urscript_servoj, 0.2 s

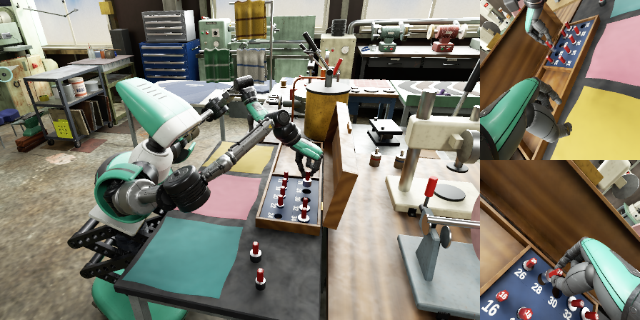R joints 141 25 -88 73 82 -80 44, 707 -63 95, 2 1 -100, 100 10 2, 3, tips 15 33 124, 17 57 125, 7 45 63, -11 42 56, -22 42 51. L joints 137 64 -70 112 109 -84 11, 513 172 111, -1 -1 -100, -72 70 0, 25, tips 15 -19 125, 15 -75 125, 7 -44 74, -10 -40 66, -21 -39 59. Torso joints 38. Base. Camera 643 -932 606, -16 87 -47, 99 16 -3
servoj([2.4571, 0.4309, -1.5288, 1.2781, 1.4235, -1.4036, 0.7755]) # right
rq_move(248) # right
set_thumb([0.015, 0.033, 0.124]) # right
set_index([0.017, 0.057, 0.125]) # right
set_middle([0.007, 0.045, 0.063]) # right
set_ring([-0.011, 0.042, 0.056]) # right
set_little([-0.022, 0.042, 0.051]) # right
servoj([2.3934, 1.1157, -1.2269, 1.9480, 1.8942, -1.4734, 0.1878]) # left
rq_move(189) # left
set_thumb([0.015, -0.019, 0.125]) # left
set_index([0.015, -0.075, 0.125]) # left
set_middle([0.007, -0.044, 0.074]) # left
set_ring([-0.010, -0.040, 0.066]) # left
set_little([-0.021, -0.039, 0.059]) # left
set_torso([0.038])
set_base([0.000, 0.000, 0.0000])

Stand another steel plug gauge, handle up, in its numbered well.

servoj([2.4436, 0.4479, -1.5407, 1.3147, 1.4134, -1.3862, 0.7952]) # right
rq_move(254) # right
set_thumb([0.017, 0.050, 0.119]) # right
set_index([0.019, 0.040, 0.118]) # right
set_ring([-0.011, 0.043, 0.056]) # right
servoj([2.3944, 1.1159, -1.2260, 1.9479, 1.8950, -1.4743, 0.1883]) # left
rq_move(188) # left
set_index([0.015, -0.074, 0.125]) # left
set_ring([-0.010, -0.040, 0.065]) # left
